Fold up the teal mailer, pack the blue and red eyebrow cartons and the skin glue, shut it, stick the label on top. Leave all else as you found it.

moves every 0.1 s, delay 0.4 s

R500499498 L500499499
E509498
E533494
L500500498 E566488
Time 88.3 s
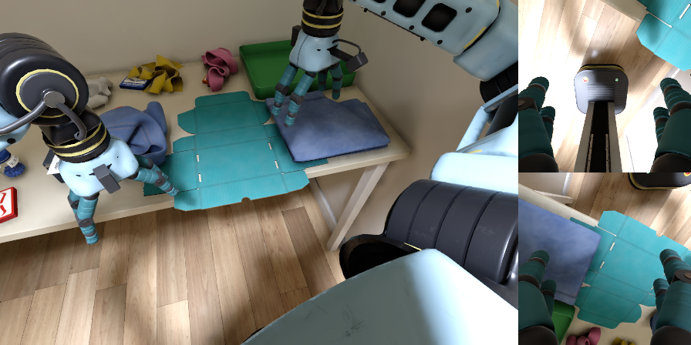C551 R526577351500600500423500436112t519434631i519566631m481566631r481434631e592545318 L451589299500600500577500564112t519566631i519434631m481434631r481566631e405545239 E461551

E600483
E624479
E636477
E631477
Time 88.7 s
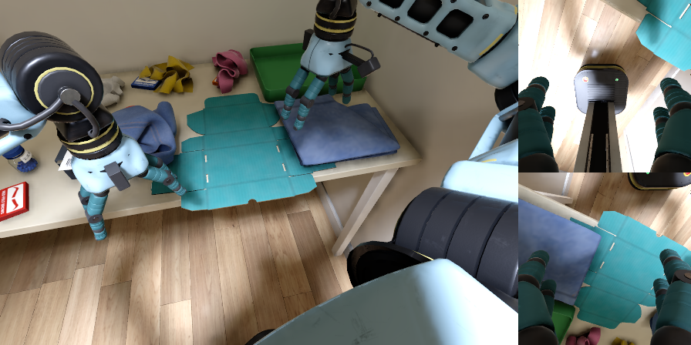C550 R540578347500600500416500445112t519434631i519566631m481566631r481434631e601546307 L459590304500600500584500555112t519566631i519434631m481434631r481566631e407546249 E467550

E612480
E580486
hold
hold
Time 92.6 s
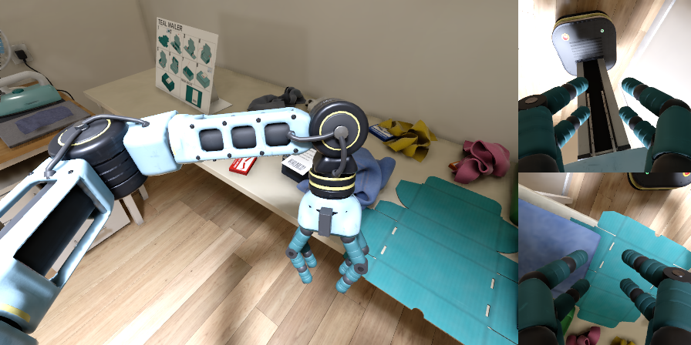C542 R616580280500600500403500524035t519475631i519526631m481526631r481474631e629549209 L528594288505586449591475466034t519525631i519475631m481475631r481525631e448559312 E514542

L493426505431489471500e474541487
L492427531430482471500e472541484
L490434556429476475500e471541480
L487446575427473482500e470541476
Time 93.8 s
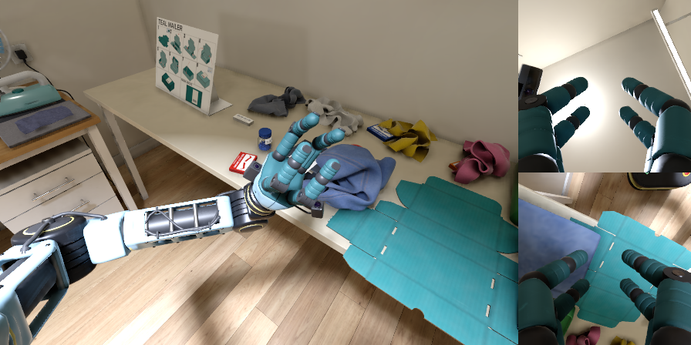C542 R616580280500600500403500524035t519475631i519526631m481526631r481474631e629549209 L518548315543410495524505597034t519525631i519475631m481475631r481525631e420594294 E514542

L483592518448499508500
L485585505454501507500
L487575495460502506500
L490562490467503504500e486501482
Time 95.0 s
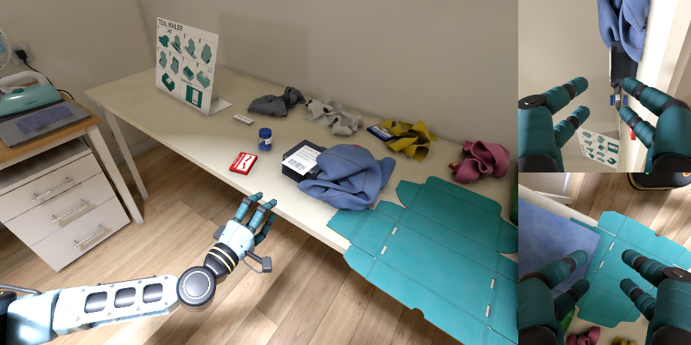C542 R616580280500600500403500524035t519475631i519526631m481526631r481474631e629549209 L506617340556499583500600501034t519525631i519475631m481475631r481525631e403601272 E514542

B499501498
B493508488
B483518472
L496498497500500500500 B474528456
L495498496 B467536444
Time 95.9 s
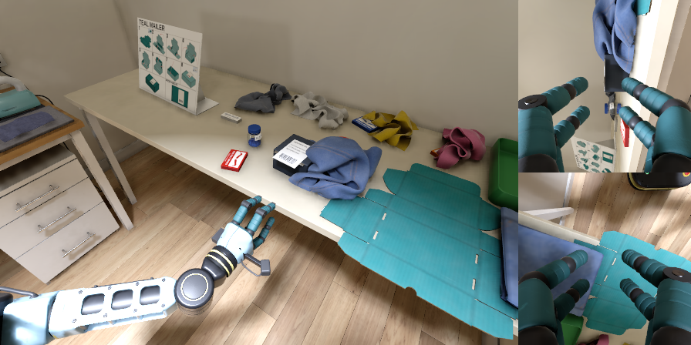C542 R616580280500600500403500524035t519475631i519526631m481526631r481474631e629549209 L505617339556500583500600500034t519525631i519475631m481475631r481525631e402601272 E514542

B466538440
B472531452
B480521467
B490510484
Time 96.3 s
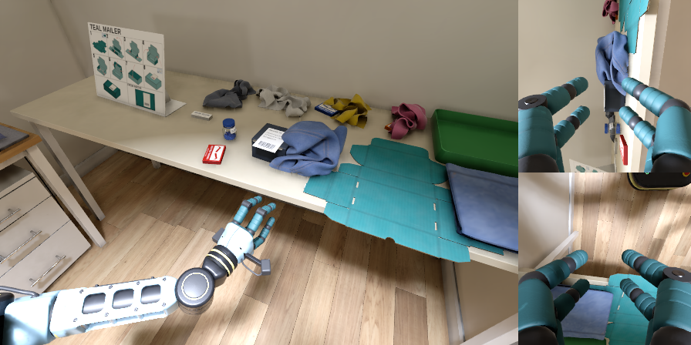C542 R616580281500600500403500524035t519475631i519526631m481526631r481474631e630549210 L505617340556500583500600500034t519525631i519475631m481475631r481525631e403601273 E514542

hold
hold
hold
hold
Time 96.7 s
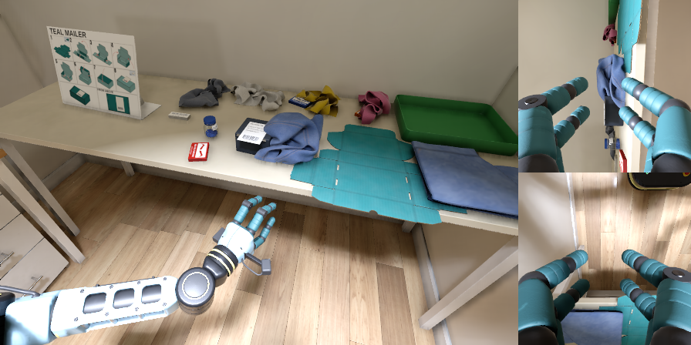C542 R617580281500600500403500524035t519475631i519526631m481526631r481474631e631549210 L506617340556500583500600500034t519525631i519475631m481475631r481525631e405601273 E514542

hold
hold
hold
hold
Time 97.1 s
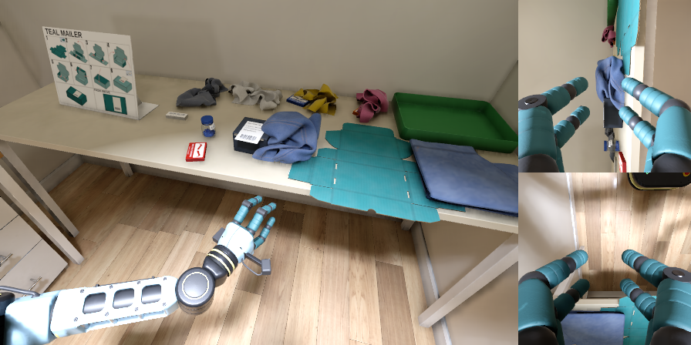C542 R616580280500600500403500524035t519475631i519526631m481526631r481474631e629549209 L505617340556500583500600500034t519525631i519475631m481475631r481525631e403601272 E514542

E488498
E462493
E434488
E417485
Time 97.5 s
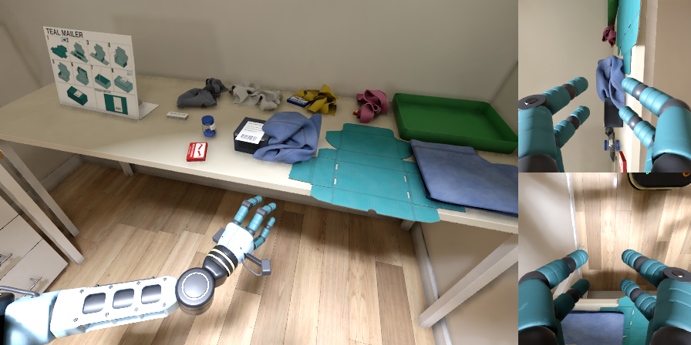C542 R616580280500600500403500524035t519475631i519526631m481526631r481474631e629549209 L505617340556500583500600500034t519525631i519475631m481475631r481525631e403601272 E514542

E422486
E447491
hold
hold
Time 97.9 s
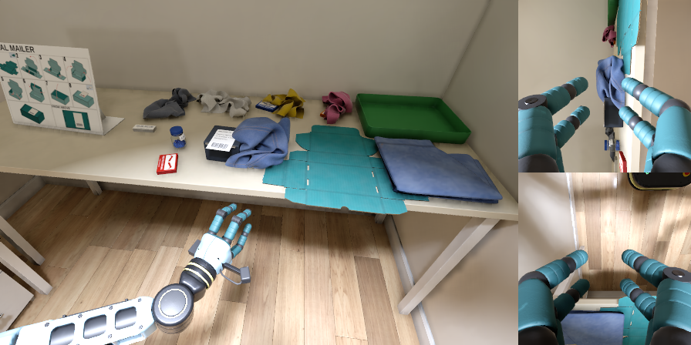C540 R602581303500600500400500502035t519475631i519526631m481526631r481474631e630550236 L481618337537500593500600500034t519525631i519475631m481475631r481525631e395602249 E502540

hold
hold
hold
hold
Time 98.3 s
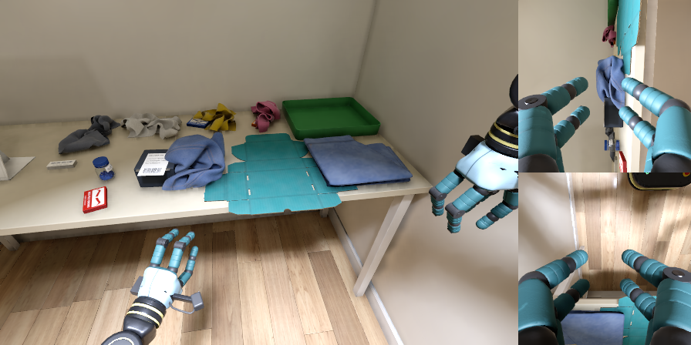C538 R586582319500600500401500484035t519475631i519526631m481526631r481474631e626551259 L461619331519500598500600500034t519525631i519475631m481475631r481525631e393603229 E491538

hold
R498500498499498501500
R493503496498495503500
R486506494495489507500
R478510491492483512500
R470512487489477518500
R461513483487472524500
R454511479486467531500e497503511
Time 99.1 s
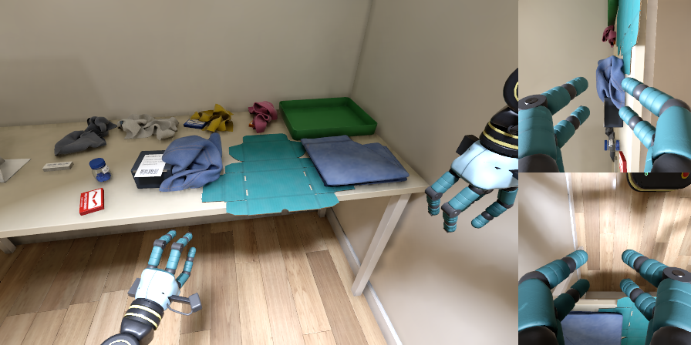C538 R585583319498600498402498481035t519475631i519526631m481526631r481474631e625551259 L460619331519500598500600500034t519525631i519475631m481475631r481525631e393603229 E491538

R447507477487465539500e496506513
R442502476488465548500e496508513
R439494479490469556500e495510515
R438486484493475563500e495513515
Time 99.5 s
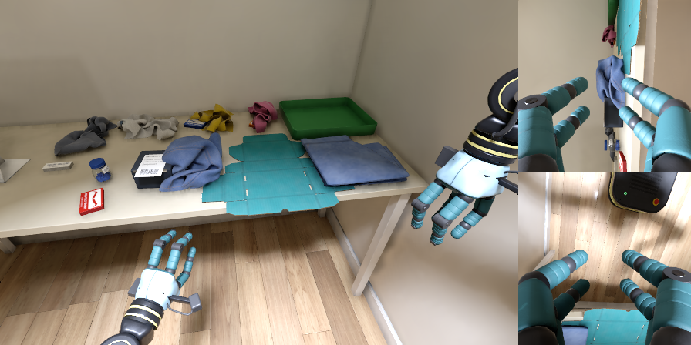C538 R574587315480596482414474457035t519475631i519526631m481526631r481474631e625550262 L460619331519500598500600500034t519525631i519475631m481475631r481525631e393603229 E491538

R440478493497483568500e495516515
R446472505500495572500e495519515
R454469521502508573500e493524513 Le500500500
R465471539503522570500e493529511
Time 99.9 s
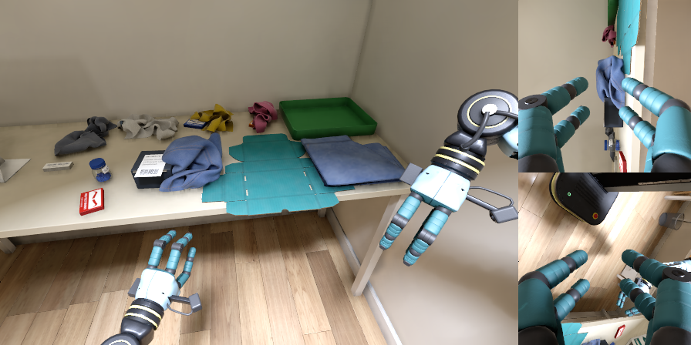C538 R553587306446571455463432437035t519475631i519525631m481525631r481474631e623553267 L460619331519500598500600500034t519525631i519475631m481475631r481525631e393603229 E491538

R477478555503535565500e493532509
R488487567500546557500e492535507
R497498574493554548500e491538505
R503511576484556539500e490540502
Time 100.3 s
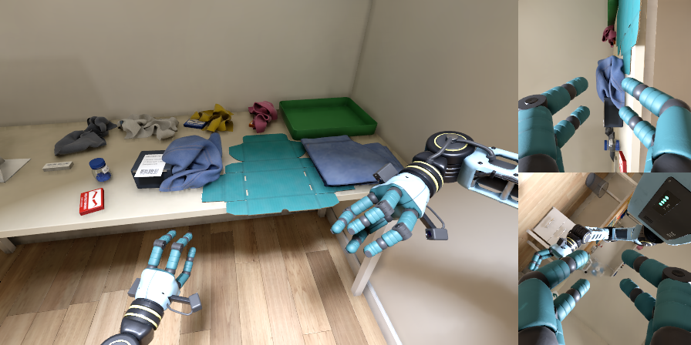C538 R534576308415511449528428437035t519475631i519525631m481525631r481474631e620560272 L460619331519500598500600500034t519525631i519475631m481475631r481525631e393603229 E491538

R507525573476554531500e488544499
R511541566468549524500e487544496
R513557556463543517500e487544491
R513570543459537512500e488541487
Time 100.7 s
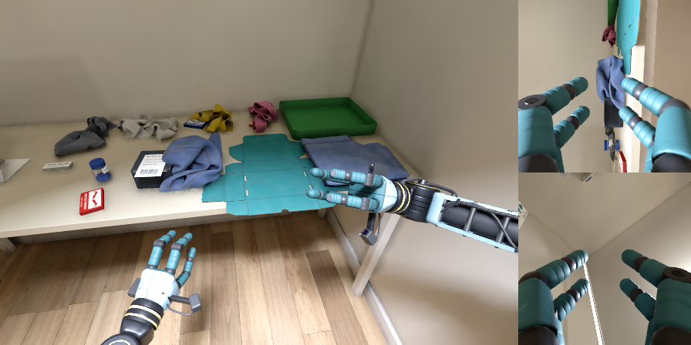C538 R530570332413451495533449421035t519475631i519525631m481525631r481474631e617572275 L460619331519500598500600500034t519525631i519475631m481475631r481525631e393603229 E491538

R512579530458531508500e488538484
R509582517459524506500e489535482
R507581506461518504500e490531481
R504575498465513503500e492526481
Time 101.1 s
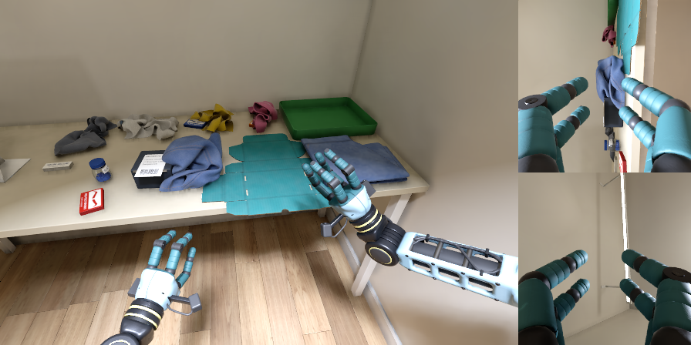C538 R534584355442440556508428431035t519475631i519525631m481525631r481474631e613587273 L460619331519500598500600500034t519525631i519475631m481475631r481525631e393603229 E491538

R502565492470510502500e493521482
R500552489476507502500e494517485
R499539490481504501500e496512488
R500525492488502501500e497508492
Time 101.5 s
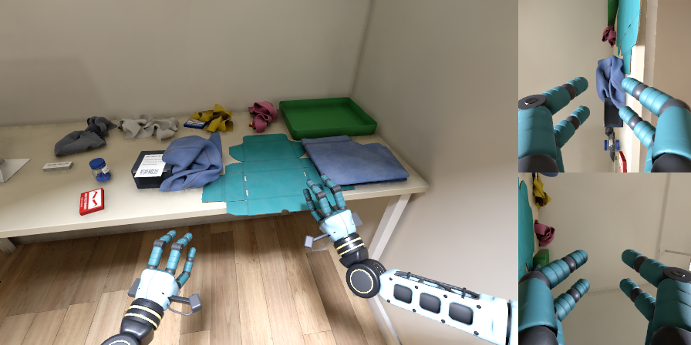C538 R537611363465471589499405469035t519475631i519525631m481525631r481474631e609597267 L460619331519500598500600500034t519525631i519475631m481475631r481525631e393603229 E491538

R500513496493501501500
hold
hold
hold
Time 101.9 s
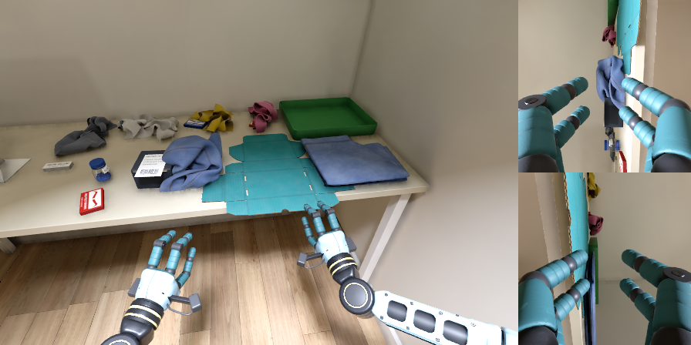C538 R538629360473496596500400496035t519475631i519525631m481525631r481474631e608602263 L460619331519500598500600500034t519525631i519475631m481475631r481525631e393603229 E491538

R500499499
hold
hold
hold
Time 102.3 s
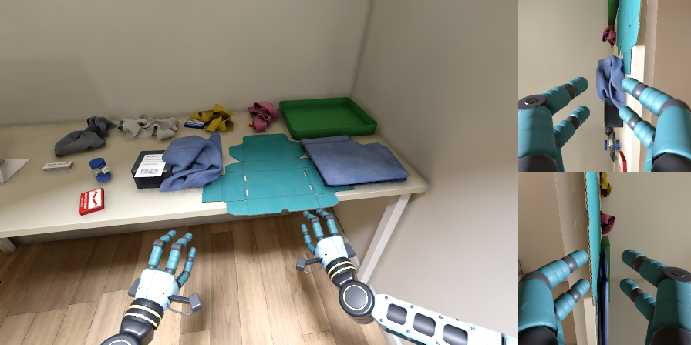C538 R538632359473500596500400500035t519475631i519525631m481525631r481474631e608602262 L460619331519500598500600500034t519525631i519475631m481475631r481525631e393603229 E491538

hold
R501499499
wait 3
R496507507t500504500i500496500m500496500r500504500 L500504502500502500500t500497500i500503500m500503500r500497500
R493514516t500505500i500495500m500495500r500505500 L501509505500504500500t500493498i500510497m500510497r500489497
R490517524500501499500t500505500i500495500m500495500r500505500 L501514508500506500500t500497500i500502500m500502500r500497500
R490514527t500504499i500493498m500493498r500507498 L502515509500507500500t500491497i500513496m500513496r500487496
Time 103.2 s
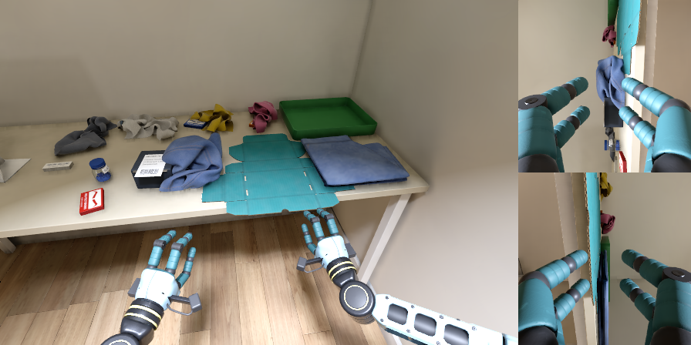C538 R538632359473500596500400500035t519475631i519525631m481525631r481474631e608602262 L460619331519500598500600500034t519525631i519475631m481475631r481525631e393603229 E491538

R490509529t500513496i500481493m500481493r500519493 L502515509500507500500t500502501i500497501m500497501r500503501
R491504529t500504499i500493498m500493498r500507498 L501515508500506500500t500503501
R493501526t500497501i500504502m500504502r500496502 L501515508500506500500
R495500521t500500503i500503504m500503504r500497504 L501515508500507500500i500497501m500497501
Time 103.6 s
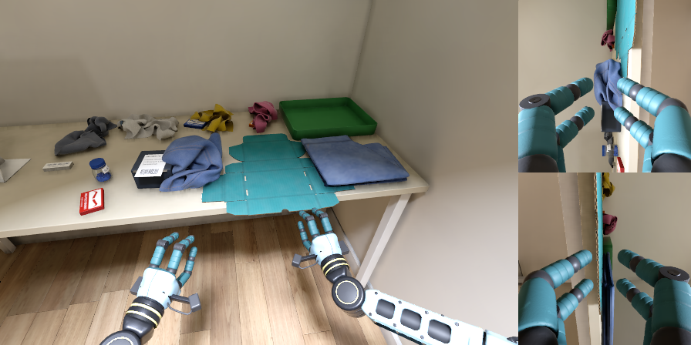C538 R535636366474500597500400500023t519481631i519520631m481520631r481480631e601606265 L461623333524500597500600500021t519519630i519482630m481482630r481518630e393603230 E491538

R497499513t500502501 L502515509500507500500
Rt500504500i500497501m500497501r500503501 L501515509500507500500
R500499501t500506500i500495500m500495500r500505500 L501515509500506500500
Ri500494500m500494500r500506500 L501515509500506500500
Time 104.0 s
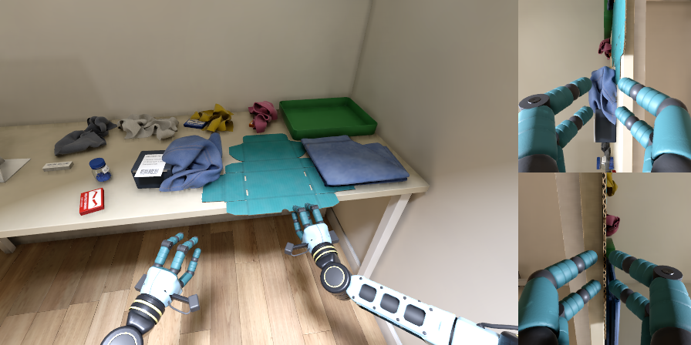C538 R533637375474500597499400500015t519484631i519515630m481515630r481485630e595608270 L462628337532500595500600500027t519522631i519478631m481478631r481521631e395604231 E491538

Rt500505500i500495500m500495500r500506500 L502515509500506500500
Rt500505500i500495500m500495500r500505500 L502515508499506501500
Rt500506497i500490495m500490495r500509495 L501510505
Rt500518489i500472482m500473482r500527482
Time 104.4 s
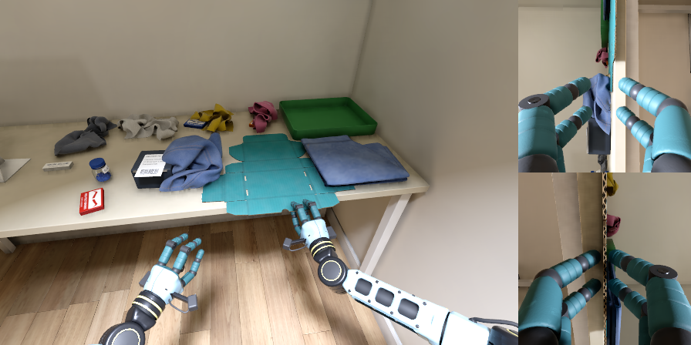C538 R532637377474500597499400500003t519491631i519510631m481510631r481490631e594608271 L462633340539499592501600501028t519522631i519478631m481478631r481522631e396605234 E491538

Rt500527480i500460466m500460466r500539467 L500501500500501500500
Rt500529478i500459462m500459462r500541463
Rt500528480i500459463m500459464
Rr500540464
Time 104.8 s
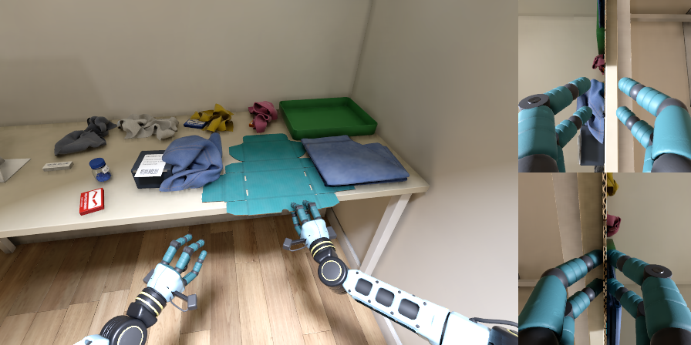C538 R532637377474500597499400500000t519494631i519507631m481507631r481493631e594608271 L463638342543500590500600500028t519522631i519478631m481478631r481522631e397605237 E491538

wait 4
L501499499
hold
hold
hold
R502500487
R503500475
R505500465
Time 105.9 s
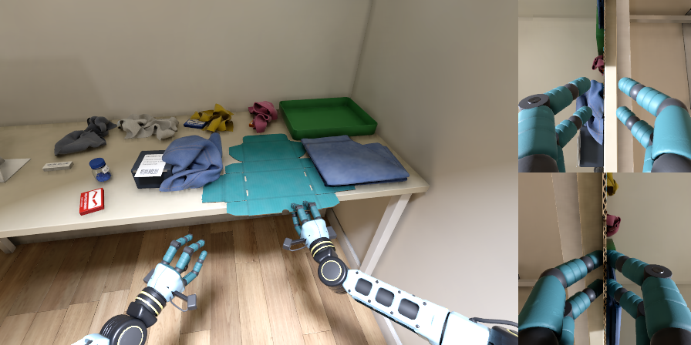C538 R532637377474500597499400500000t519494630i519506630m481506630r481494630e594608271 L463638342544500590500600500028t519522631i519478631m481478631r481522631e397604238 E491538

R505499464
R504499474
R502499486
hold
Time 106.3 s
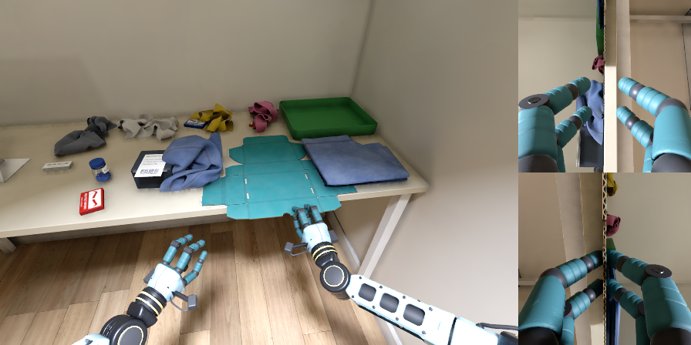C538 R533638371474500597499400500000t519494630i519506630m481506630r481494630e598608268 L463638342544500590500600500028t519522631i519478631m481478631r481522631e397604237 E491538

hold
hold
R501500488
R502500477e510495493
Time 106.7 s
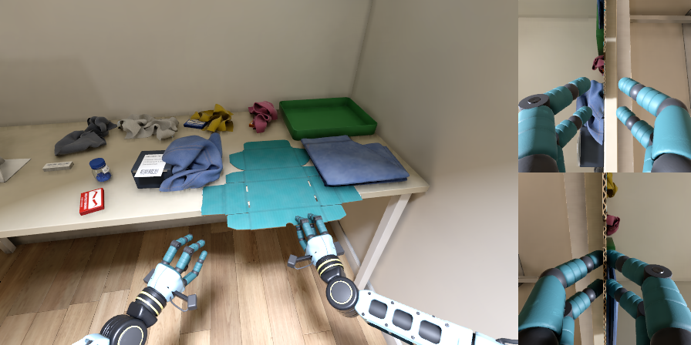C538 R534637365474500597499400500000t519494630i519506630m481506630r481494630e601608264 L463638342544500590500600500028t519522631i519478631m481478631r481522631e397604238 E491538

R502500468500499500500
R502499467
R501499469501498501500
R499499471
R499500473501498500500
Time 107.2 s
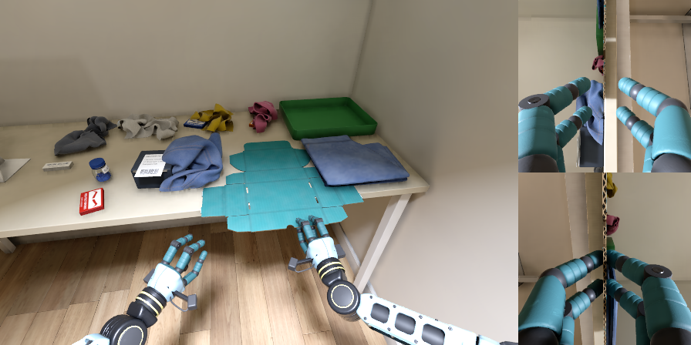C538 R534638360474500597499400500000t519494630i519506630m481506630r481494630e604606262 L463638342544500590500600500028t519522631i519478631m481478631r481522631e397604238 E491538

R498500475
R499500482500499500500
hold
hold
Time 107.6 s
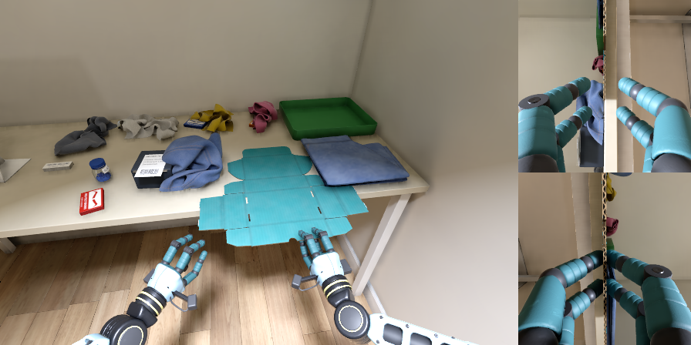C538 R535637350473500596500400500000t519494630i519506630m481506630r481494630e607605258 L463638342544500590500600500028t519522631i519478631m481478631r481522631e397604238 E491538

hold
hold
L504499507t500495500i500505500m500505500r500496500
L508499515
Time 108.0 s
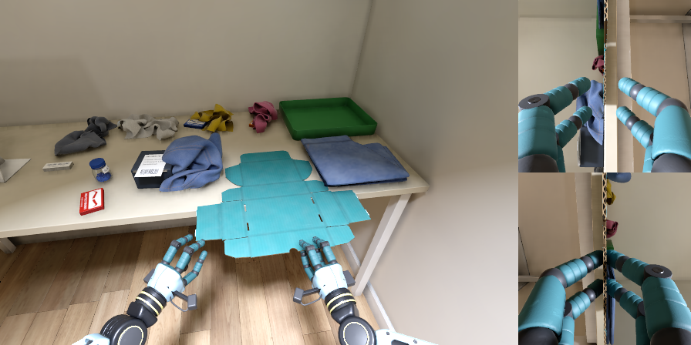C538 R534638345472500596500400500000t519494630i519506630m481506630r481494630e609604256 L463638342544500590500600500028t519522631i519478631m481478631r481522631e397605238 E491538

L511499521t500497499i500505499m500505499r500495499
L512500522t500487495i500519492m500519492r500480492
L510499518t500495499i500507498m500507498r500493498
Rt500527481m500459463 L507500513t500490496i500514494m500514494r500486494
L504499507t500507503i500490504m500490504r500510504
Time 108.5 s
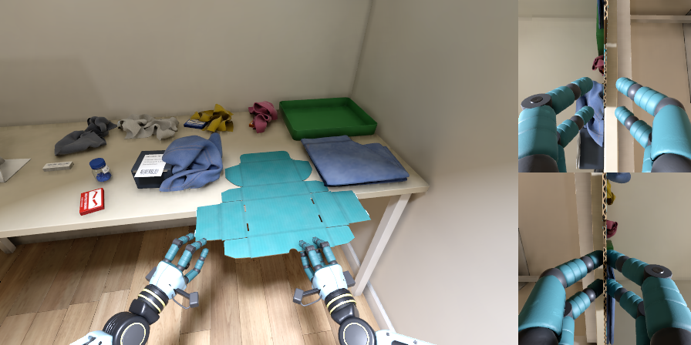C538 R534638345472500596500400500000t519494630i519506630m481506630r481494630e609604256 L464637346544500590500600500020t519518631i519482631m481482631r481519631e400606241 E491538

Li500488505m500488505r500512505
L501499501t500508503i500486505m500487505r500513504
Lt500497501i500501502m500501502r500498502
Li500506500m500506500r500494500
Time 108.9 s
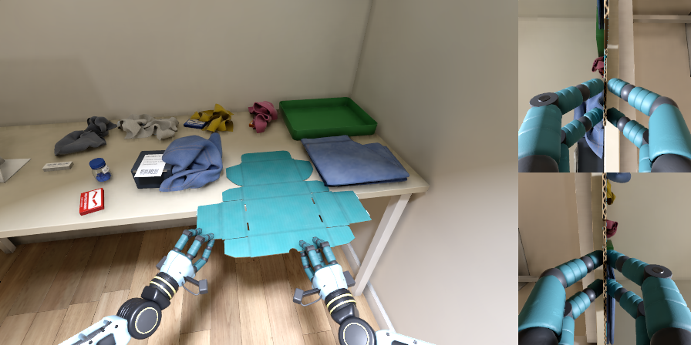C538 R534638344472500596500400500000t519494630i519506630m481506630r481494630e609604256 L467638351544500590500600500000t519509628i519493627m481492627r481508627e403607245 E491538

Lt500494500i500508499m500508499r500493499
Lt500494500i500507499m500508499r500492499
Lt500494499i500507499m500507499r500493499
Lt500494500i500506500m500506500r500494500
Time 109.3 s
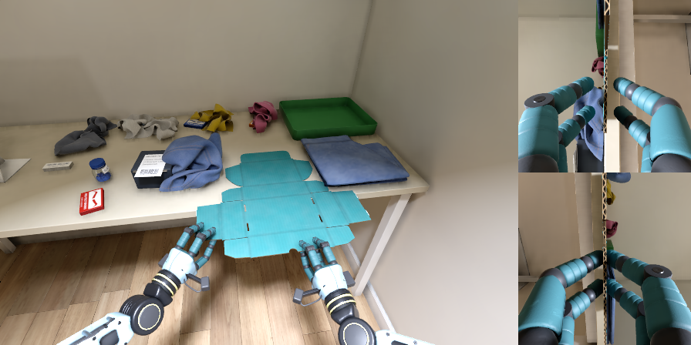C538 R534638344472500596500400500000t519494630i519506630m481506630r481494630e609604256 L468637352544500590500600500015t519514631i519483632m481483632r481517632e403607245 E491538

Lt500499500i500505500m500501500r500495500
Lt500488494i500518491m500519490r500482491
Lt500476484i500533475m500535474r500467475
Lt500469477i500542461m500543461r500459461
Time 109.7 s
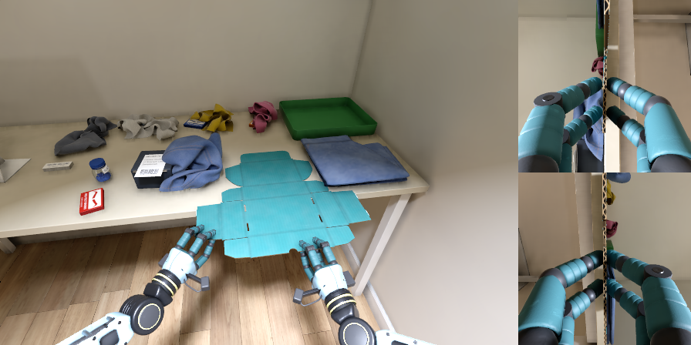C538 R534638344472500596500400500000t519494630i519506630m481506630r481494630e609604256 L468637352544500590500600500000t519508631i519491631m481491631r481508631e403607245 E491538

Lr500460463
Lt500471479
L500500499500501500500
hold
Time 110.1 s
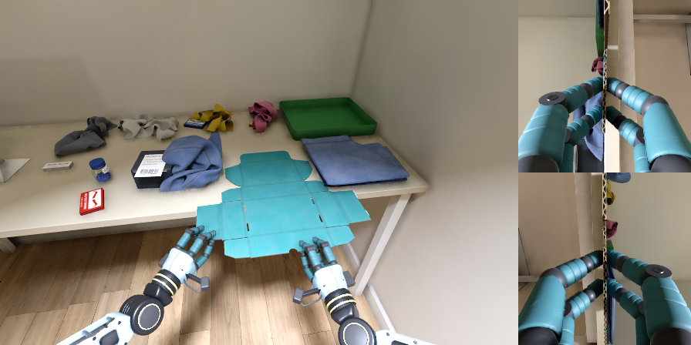C538 R534638344472500596500400500000t519494630i519506630m481506630r481494630e609604256 L468637352544500590500600500000t519506630i519493631m481493631r481505631e403607245 E491538

hold
hold
hold
R497499495501500500500 L497498494501500500500
R494497491502499500500 L494496491502500500500
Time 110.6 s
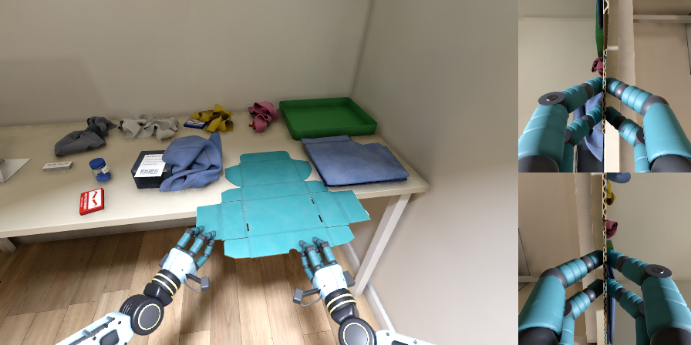C538 R534638344471500596500400500000t519494630i519506630m481506630r481494630e609604256 L468638352544500590500600500000t519506630i519494631m481493631r481505630e403607245 E491538

R494494491504499501500 L494491490504500501500
R496490493506500501500 L496486492506500501500
R498488495507500501500 L499483495507500501500
R500485496508500501500t500527482i500459462 L500480496507500501500
R500477498 L500473498506500501500
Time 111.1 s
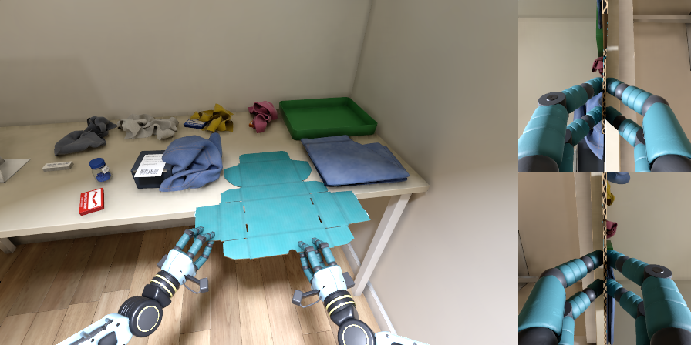C538 R533637343471499596500400499000t519494630i519506630m481506630r481494630e608604256 L467637351544499590500600501000t519505630i519494631m481493631r481505630e402607243 E491538

R499468499505500501500 L499465499
R498461500 L498460499504501500500e490492497
R498459500503500500500 L498457500e489491498
R498458501503500500500 L498456500503500500500t500473480e490491499
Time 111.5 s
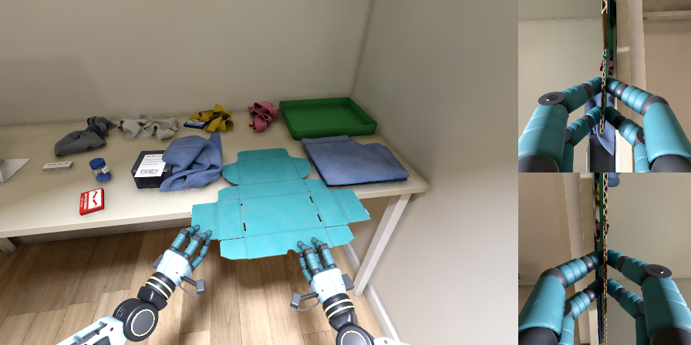C538 R532633341471491595501400491000t519494630i519506630m481506630r481494630e609604255 L466631349544493590498600508000t519505630i519493631m481493631r481505630e400606242 E491538

R498459501503500500500 L498457501503500500500e492492499
R496458502 L496457502
R494458503 L494457503
R493457505 L493457504
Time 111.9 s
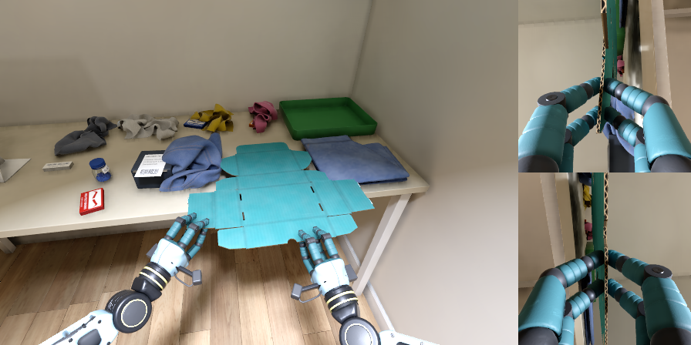C538 R532620342471488595502401488000t519495630i519506630m481506630r481494630e612601256 L466618349544490589498599512000t519505630i519493631m481493631r481505630e397603241 E491538

R492457505 L492456504t500473481i500542460m500542461r500461464
R492457505e501491514 L492457505
R492460504e500492514 L492459504
R494471503e499495511 L495471503
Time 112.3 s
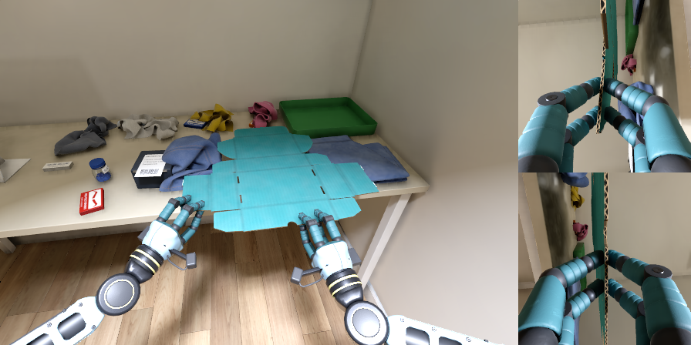C538 R530607343471487595502401487000t519495630i519506630m481506630r481494630e613598258 L464604350544489589498599513000t519505629i519493631m481493631r481505630e394599241 E491538

R497485501 L497484501
hold
hold
hold
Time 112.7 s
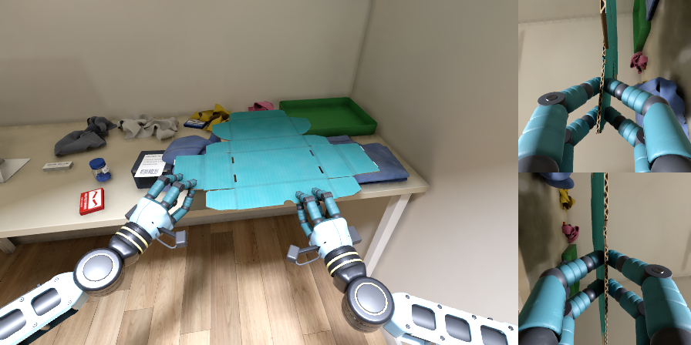C538 R528593345471487595502401487000t519495630i519506630m481506630r481494630e613595262 L461591352544489589498599514000t519505630i519493631m481493631r481505630e389591244 E491538

hold
B500504500
B501510500
B502517500
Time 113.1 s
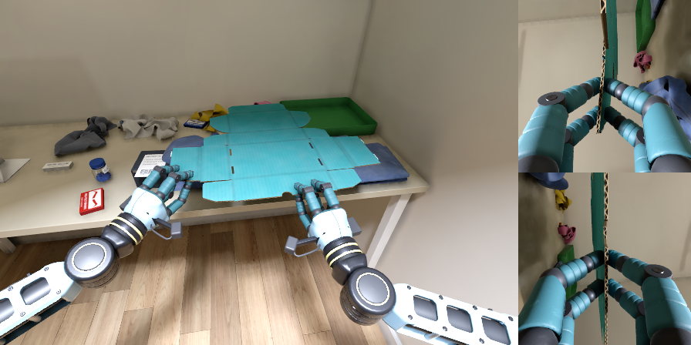C538 R527590345471486595502401486000t519495630i519506630m481506630r481494630e613595263 L461588353544489589498599514000t519505630i519493631m481493631r481505630e389590244 E491538

B503524500
Rt500526483i500459461m500459462r500540463 B503531500
B503538500
L499499498t500474482 B504544500
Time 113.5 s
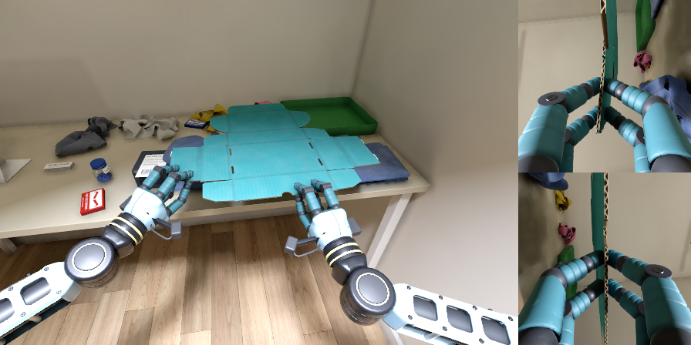C538 R527591345471486595502401486000t519495630i519506630m481506630r481494630e611595263 L461588353544489589498599514000t519505630i519493631m481493631r481505630e387590244 E491538

B505550500
B506555500
B506559499
B506563499
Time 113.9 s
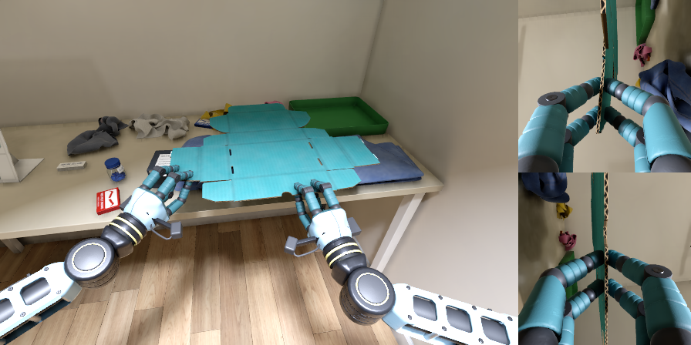C538 R527591345471486595502401486000t519494630i519506630m481506630r481494630e610595262 L461588353544489589498599514000t519505630i519493631m481493631r481505630e386590244 E491538

B506567500
B507570500
B507572500
B507573500
